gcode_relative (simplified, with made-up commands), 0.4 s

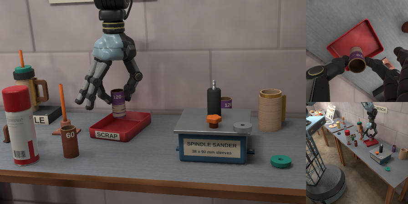R 681 281 104, -4 -1 -100, -100 4 4, 31, tips 0 -29 175, 30 94 176, 0 25 178, -30 102 174. Base. Camera 216 -708 424, 48 82 -30, 85 -52 -6

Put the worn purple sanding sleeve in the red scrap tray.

G91 G1 X0.4 Y-0.2 Z-1.7 A0.0 B0.0 C0.0 S15.4
